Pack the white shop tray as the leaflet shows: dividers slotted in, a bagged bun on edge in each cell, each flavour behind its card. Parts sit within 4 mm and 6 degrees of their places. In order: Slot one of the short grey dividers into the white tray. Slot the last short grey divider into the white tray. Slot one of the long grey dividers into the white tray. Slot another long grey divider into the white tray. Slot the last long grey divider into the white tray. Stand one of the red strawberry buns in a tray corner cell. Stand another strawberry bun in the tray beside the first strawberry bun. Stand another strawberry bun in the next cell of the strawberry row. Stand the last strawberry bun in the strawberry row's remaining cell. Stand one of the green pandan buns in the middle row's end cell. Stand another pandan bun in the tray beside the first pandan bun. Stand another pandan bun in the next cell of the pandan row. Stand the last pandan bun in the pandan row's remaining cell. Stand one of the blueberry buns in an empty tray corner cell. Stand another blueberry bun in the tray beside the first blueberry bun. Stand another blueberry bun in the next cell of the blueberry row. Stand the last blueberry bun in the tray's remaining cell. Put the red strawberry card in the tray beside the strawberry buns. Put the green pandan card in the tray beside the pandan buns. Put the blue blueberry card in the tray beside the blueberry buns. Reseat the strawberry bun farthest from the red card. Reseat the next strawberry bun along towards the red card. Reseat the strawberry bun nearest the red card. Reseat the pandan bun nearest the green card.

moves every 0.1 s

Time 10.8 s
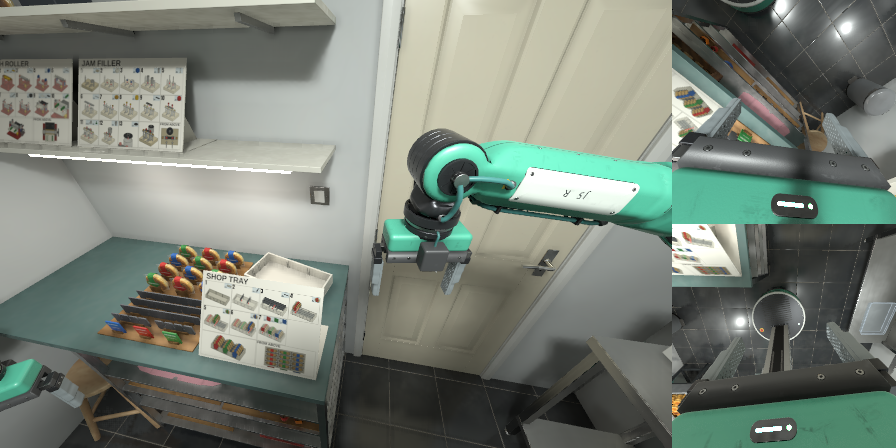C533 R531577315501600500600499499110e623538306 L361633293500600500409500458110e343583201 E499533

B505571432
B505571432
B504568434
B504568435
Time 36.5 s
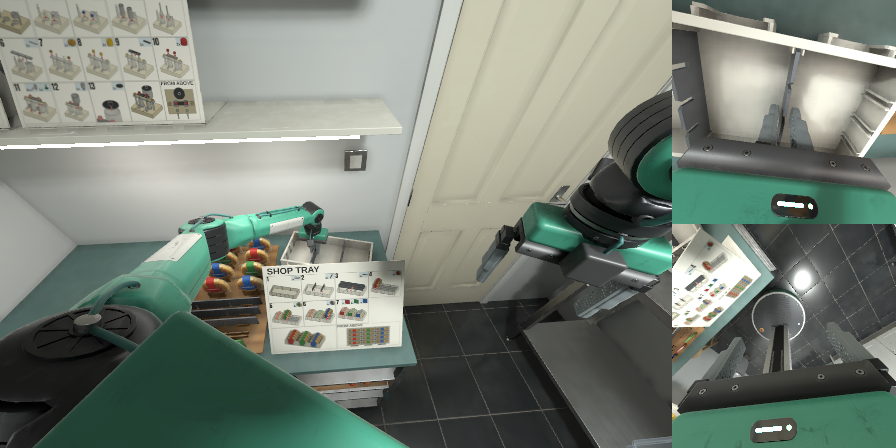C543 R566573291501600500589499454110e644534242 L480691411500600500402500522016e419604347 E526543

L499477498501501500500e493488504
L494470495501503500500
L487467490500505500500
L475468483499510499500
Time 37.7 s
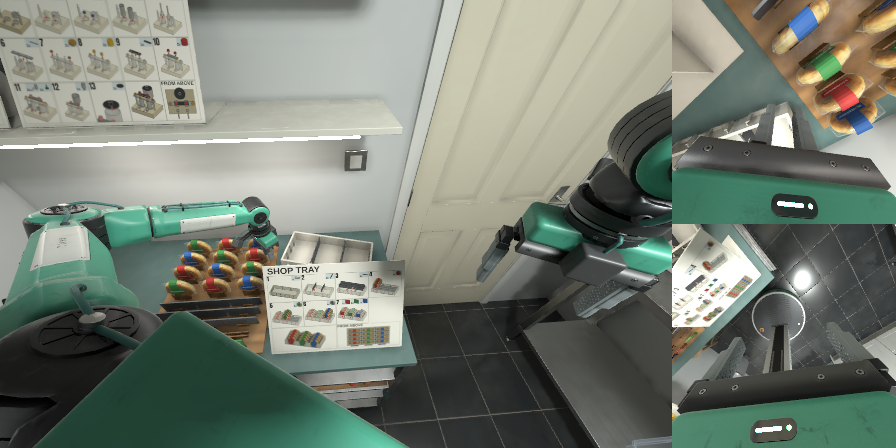C543 R567574291501600500589499454110e644534242 L438667385501600501433500574023e373579329 E526543

L455495468499518500503
L455496469500519500500
L456496469500519500500
L457497469500518501500
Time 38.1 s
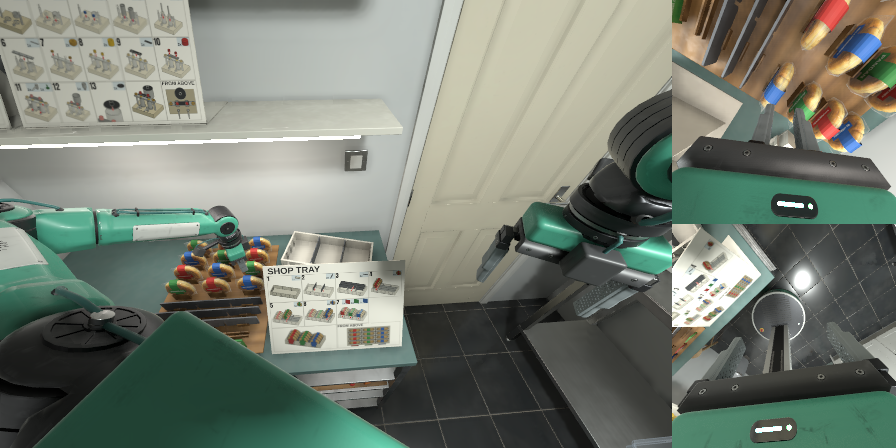C543 R567574292501600500589499454110e645534242 L418666372501600501456500590026e360567316 E526543

L457499469500518501500
L456502469500519500500
L456505470500519500500
L460511471500517500500
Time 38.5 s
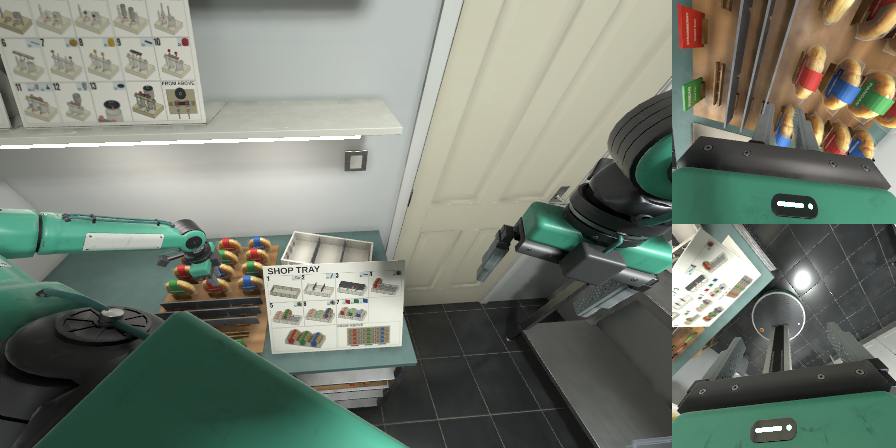C543 R567574292501600500589499454110e645534242 L398668360501600501483499599026e354554304 E526543

L466515475500514500500
L477518484499509500500
L489517492500505500500
L496510496
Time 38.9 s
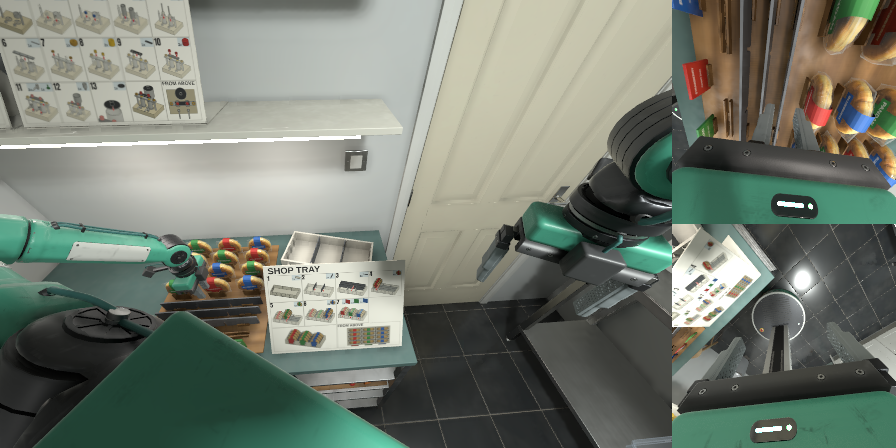C543 R567574292501600500589499454110e645534242 L390676355501600501495499600026e353551302 E526543

hold
hold
hold
L501499499
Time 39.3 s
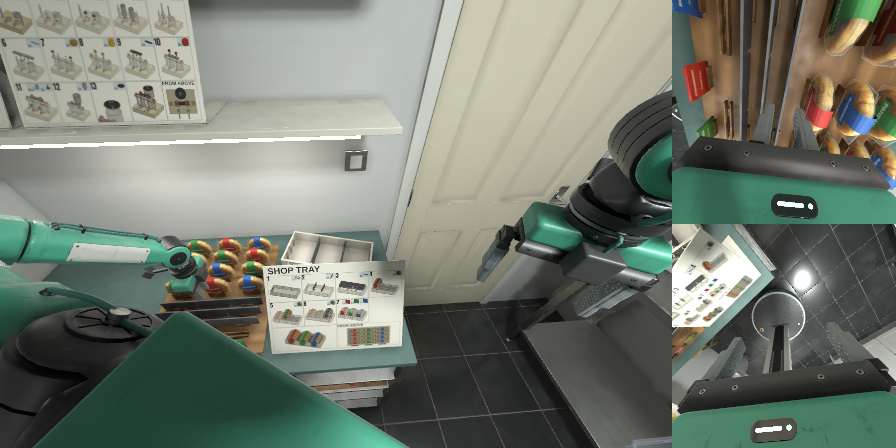C543 R567574292501600500589499454110e645534242 L390676355501600501495499600026e353551302 E526543

hold
hold
L501499500
hold
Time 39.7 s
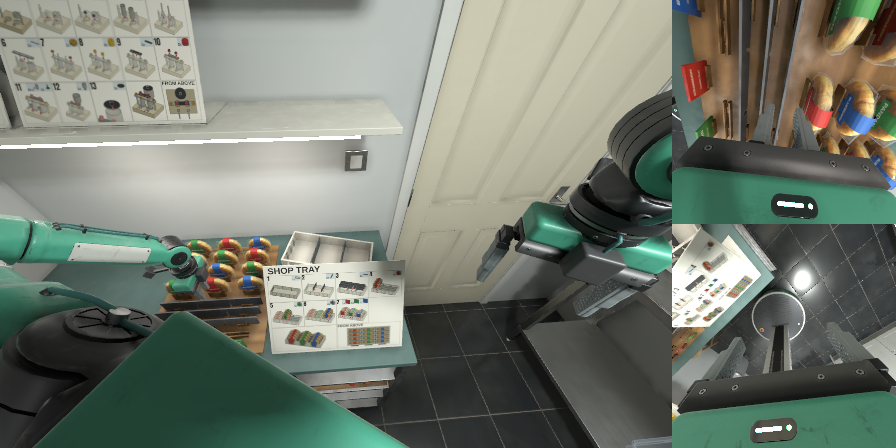C543 R567574292501600500589499454110e645534242 L390676355501600501495499600026e353551302 E526543

hold
hold
L501510498500500501496
L501522499500500501490
L501529499
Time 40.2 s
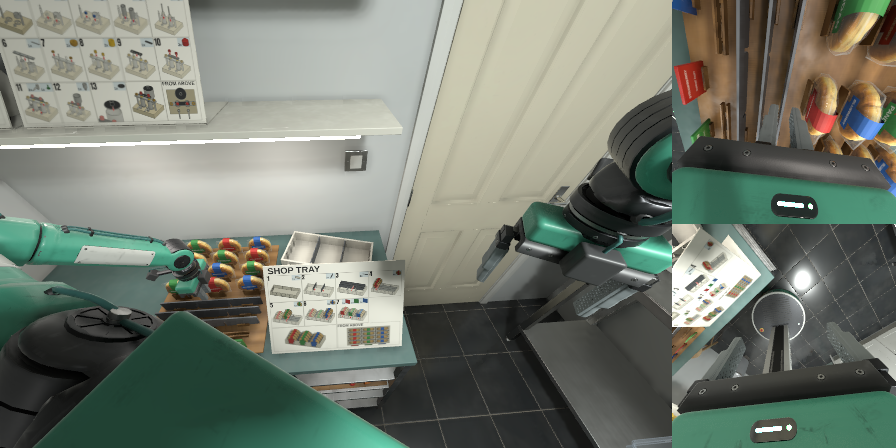C543 R567574292501600500589499454110e645534242 L390681355501600501495499600016e354555305 E526543

L500529499500500500497
L500524499
L500518498
L501510498
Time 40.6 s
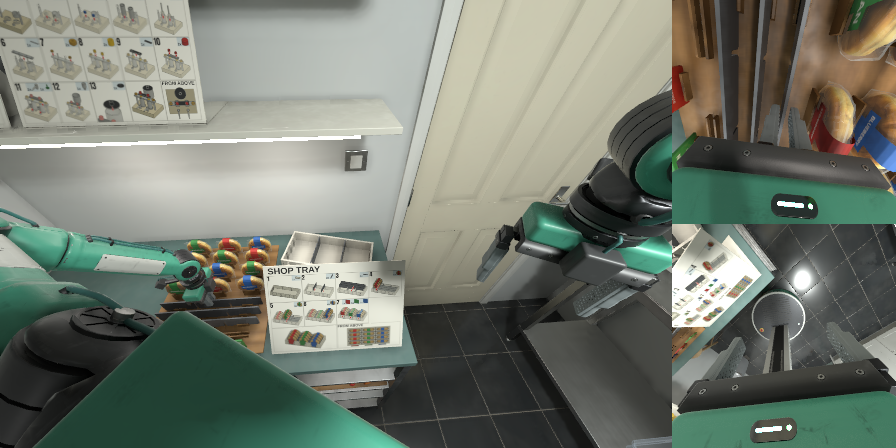C543 R567574292501600500589499454110e645534242 L390692355501600500495500600013e357562309 E526543

hold
hold
L500498499500500500487
hold
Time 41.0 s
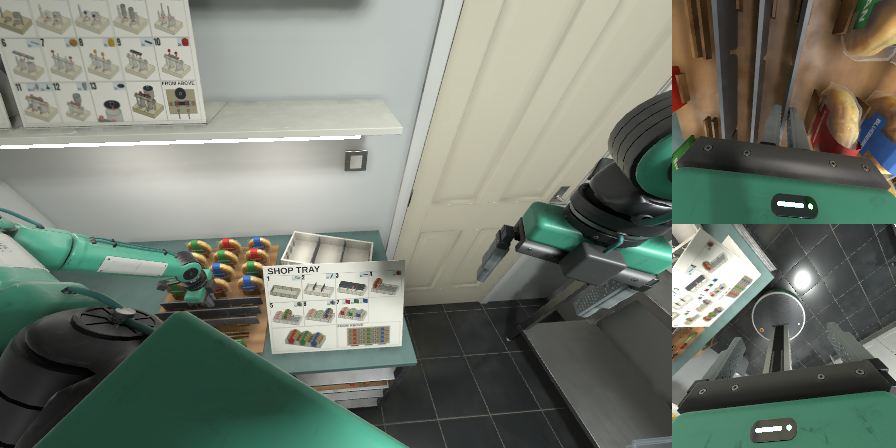C543 R567574292501600500589499454110e645534242 L390693355501600501495500600004e357563310 E526543

hold
hold
L501497499
L501488498
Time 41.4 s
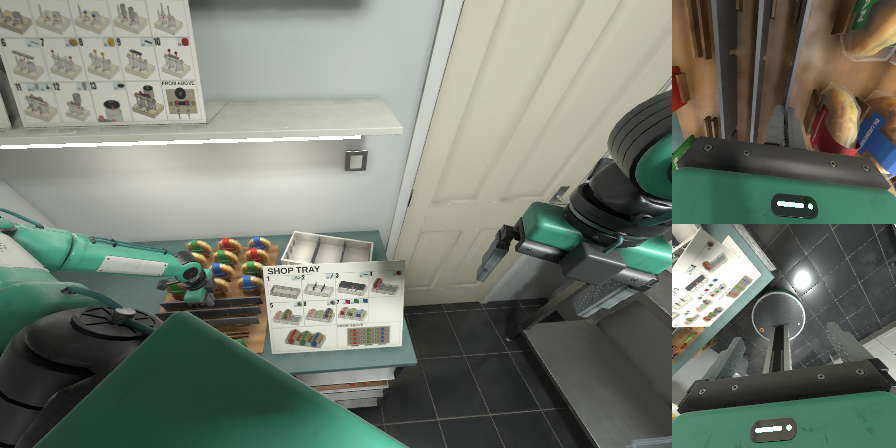C543 R567574292501600500589499454110e645534242 L390692355501600500495500600003e357562310 E526543

L501476499
L503463501
L507455504500501500500
L513453511e494487486
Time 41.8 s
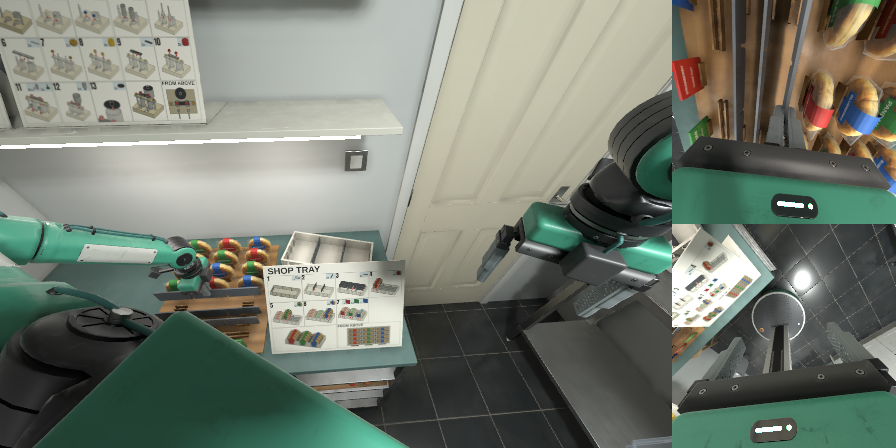C543 R567574292501600500589499454110e645534242 L392676357500600501496499600003e354554305 E526543

L520457519500502500500e498498494
L528466527500503500500
L533477532499503500500
L538486536500503500500
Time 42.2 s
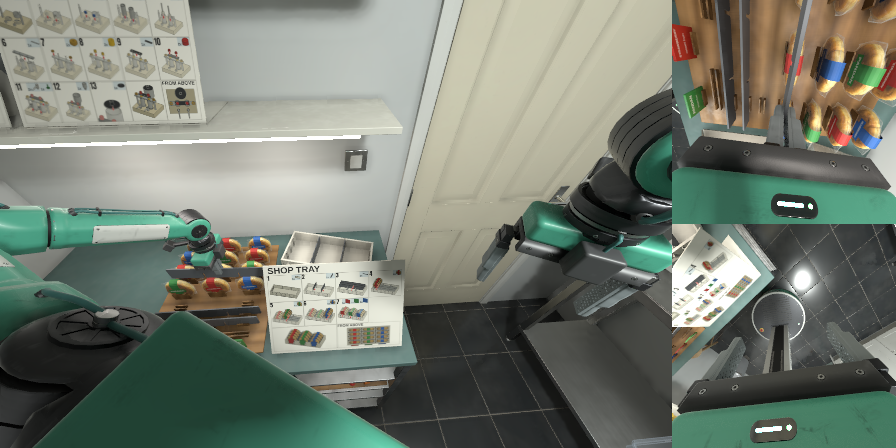C543 R567573292501600500589499454110e645534242 L403663367500600500500500600003e355556306 E526543

L539493537500503500500
L540497535500503500500
L543499533501503500500
L545500529501503501500
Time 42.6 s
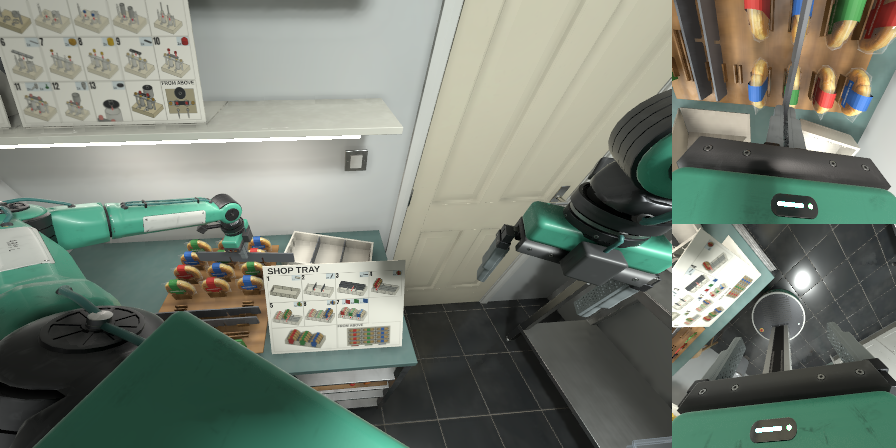C543 R567573292501600500589499454110e645534242 L423662384500600500505500600003e363569319 E526543

L548499527501504500500e530525534
L548499525501504500500
L549499525501503500500
L549500523500503500500
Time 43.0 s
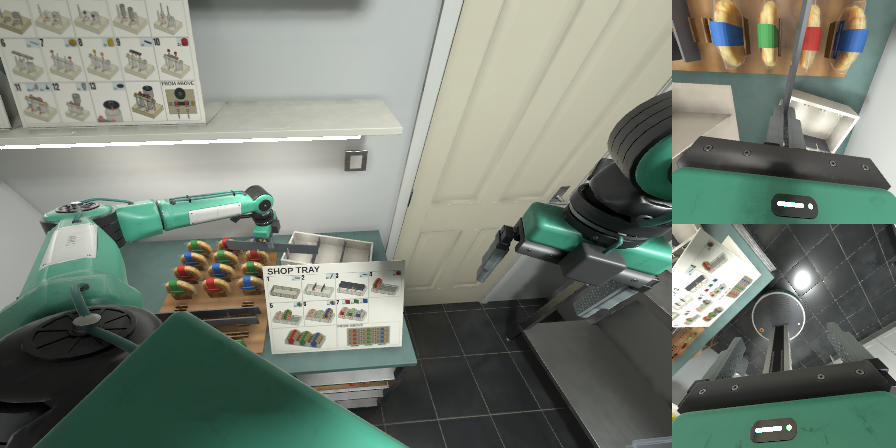C543 R567574291501600500589499454110e644534242 L445662395500600500510500599003e377580332 E526543

L549499522500503500500
L550498522501504500500
L550498521501504500500
L551499521501503500500
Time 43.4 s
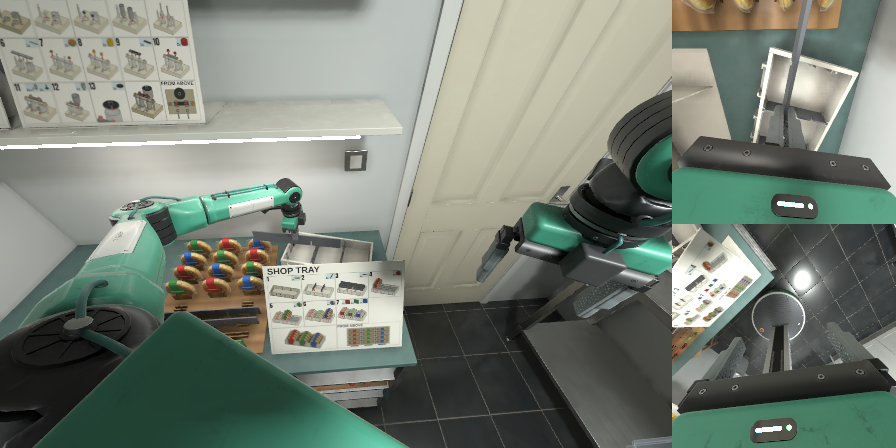C543 R566574291501600500589499454110e644534242 L464662404500600500515500599003e394588343 E526543

L551502521501503500500e550509524
L550505521500503500500
L548508520500503500500
L543515517501503500500
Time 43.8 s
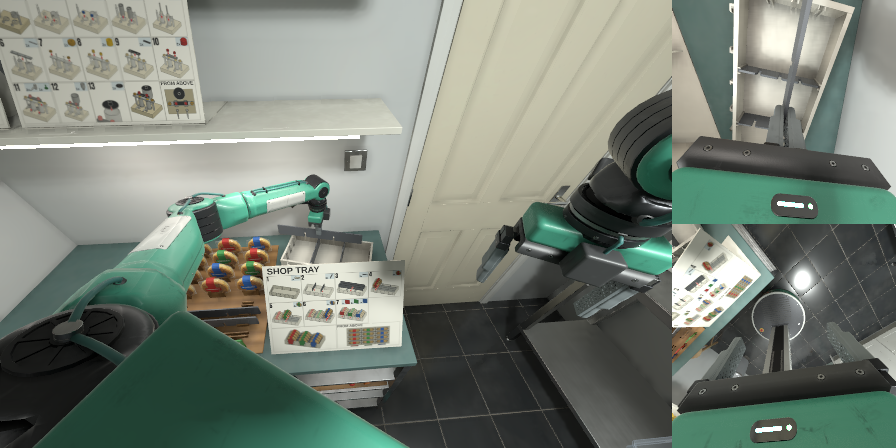C543 R566573291501600500589499454110e644534241 L488666414500600499520501598003e417592352 E526543

L535520514501503500500
L522522508
L510520503
L501512500
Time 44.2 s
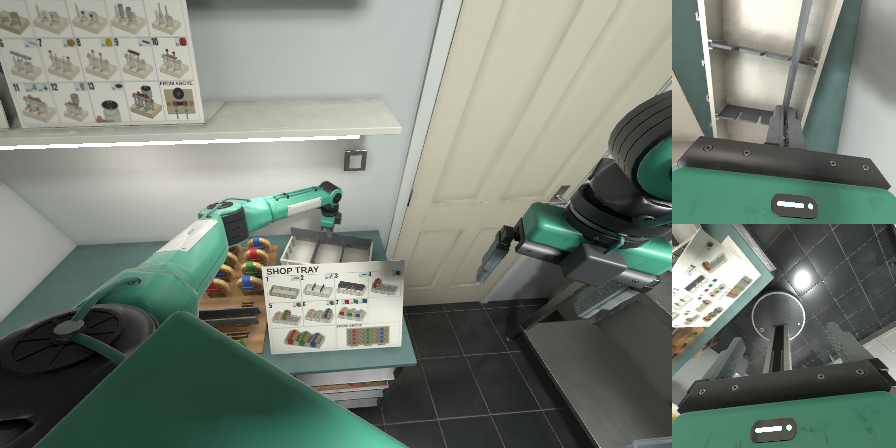C543 R566574291501600500589499454110e644534241 L496675417500600500522500598003e431597353 E526543

hold
L499499499
hold
hold
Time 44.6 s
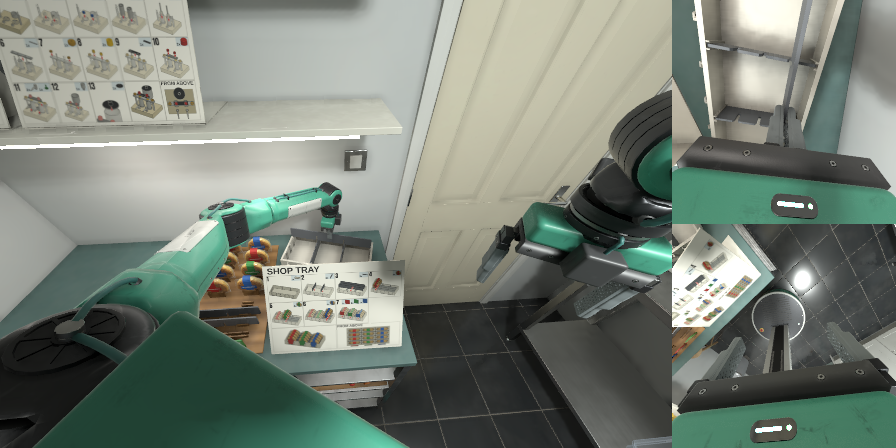C543 R566573291501600500589499454110e644534242 L497675418500600500522500598003e432597353 E526543

L500503499
L500508499501500500500
L500510499
L500510499
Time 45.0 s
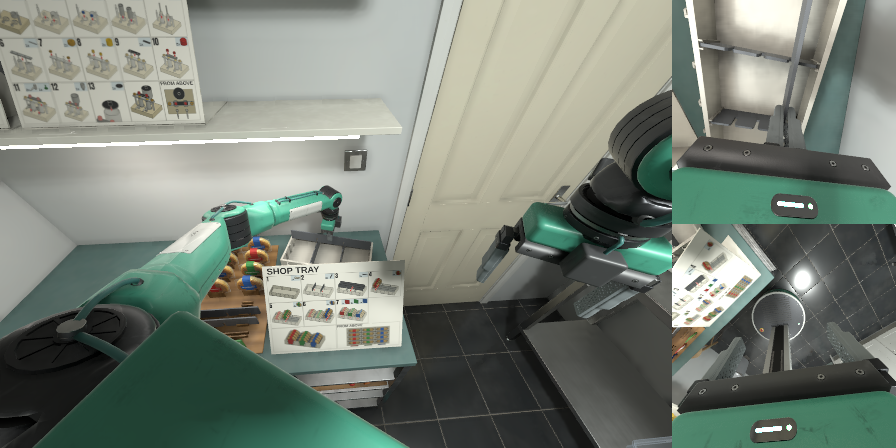C543 R566573291501600500589499454110e644534241 L497679418500600501522499598003e433599353 E526543

L500511499
L500514499
L499516499
L500517499
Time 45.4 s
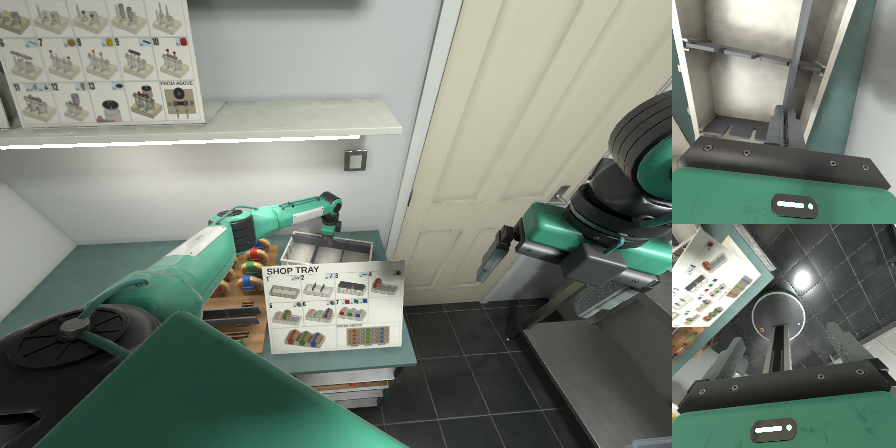C543 R566573291501600500589499454110e644534242 L497686418500600501522499598003e436602352 E526543

L500517499
L500515499
L500508499
hold
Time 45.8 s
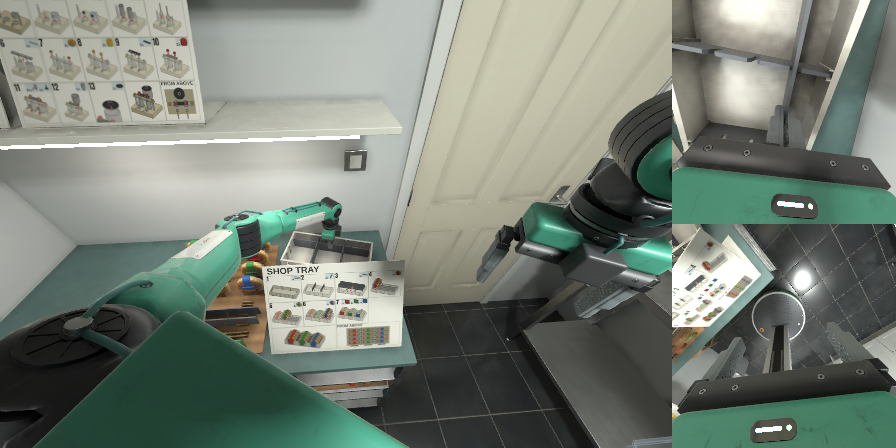C543 R566573291501600500589499454110e644534242 L497692418500600501522499598003e439605351 E526543

hold
L499500499500500500513
hold
hold
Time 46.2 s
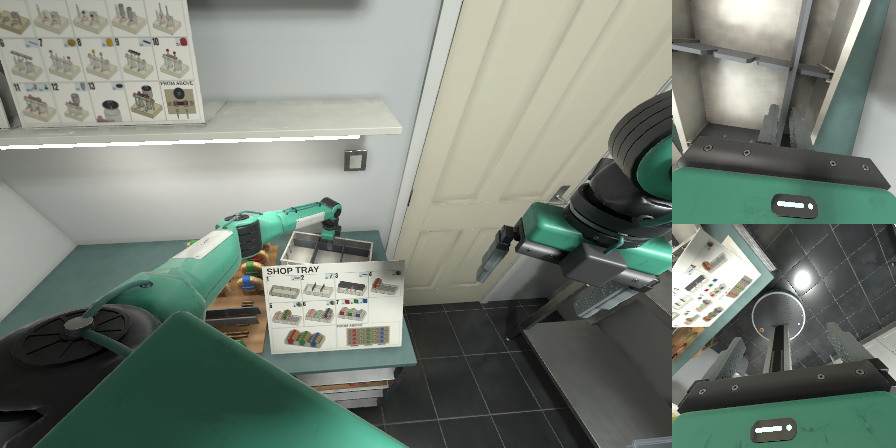C543 R566574291501600500589499454110e644534242 L497692418500600500522500598016e439605350 E526543

hold
L500493498
L500483498e497491504
L495479496
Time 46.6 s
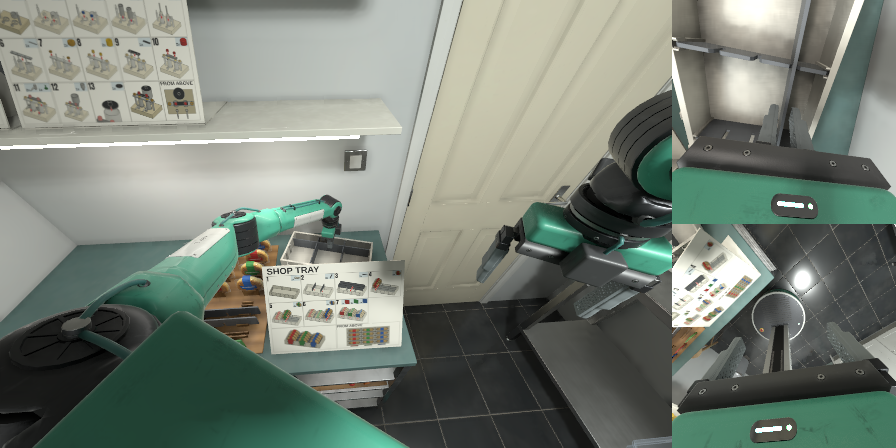C543 R566574291501600500589499454110e644534241 L497688418500600501522499598016e437603351 E526543

L489483491500499500500
L479487484500498500500
L468487477500498500500
L460487472500497500500
